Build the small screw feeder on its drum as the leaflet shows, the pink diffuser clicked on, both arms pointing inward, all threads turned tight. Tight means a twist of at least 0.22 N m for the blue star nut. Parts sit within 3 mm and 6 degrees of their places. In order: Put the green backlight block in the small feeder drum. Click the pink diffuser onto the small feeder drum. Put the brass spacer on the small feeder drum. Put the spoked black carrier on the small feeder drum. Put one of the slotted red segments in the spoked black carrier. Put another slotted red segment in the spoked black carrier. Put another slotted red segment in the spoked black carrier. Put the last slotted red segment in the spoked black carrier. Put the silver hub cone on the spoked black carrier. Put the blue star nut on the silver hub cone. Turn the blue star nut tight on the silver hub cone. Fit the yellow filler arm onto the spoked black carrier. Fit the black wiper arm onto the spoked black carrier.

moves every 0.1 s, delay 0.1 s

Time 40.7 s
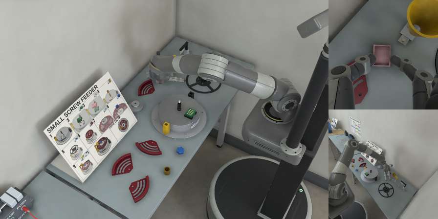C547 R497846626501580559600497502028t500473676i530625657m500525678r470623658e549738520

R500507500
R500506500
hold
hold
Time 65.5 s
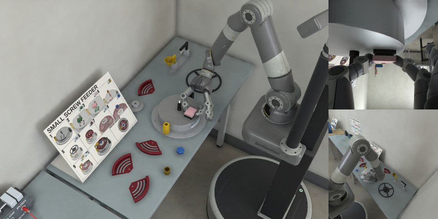C547 R535835554461561430587498450036t500470675i530594676m500529678r470595676e593706567

R501500500
R500501500
R500502501
R500502501
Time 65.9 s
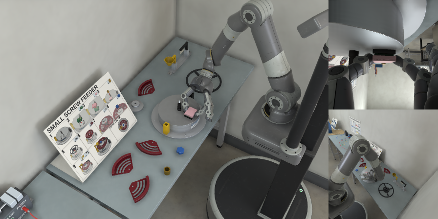C547 R535835553461561431587498450036t500470675i530594676m500529677r470595676e593706567

R500503500
R501502501
R501501500
R500500499
R501501499
R500500498
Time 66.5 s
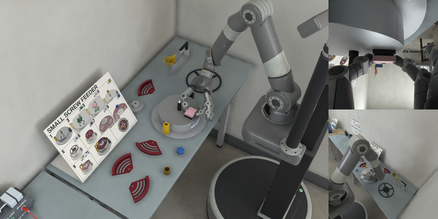C547 R535835553461561431587498450036t500470675i530594676m500529677r470595676e593706567

R499499498
R499500499
R500502500
R500502500
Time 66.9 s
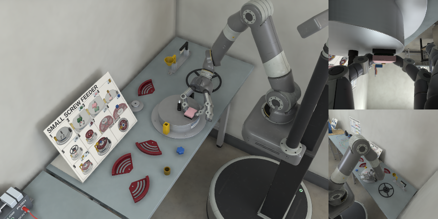C547 R535835553462561431587498450036t500470675i530594676m500529677r470595676e593706566

R500503500
R500502500
R499501500
R499500500
R500501500
R500502500
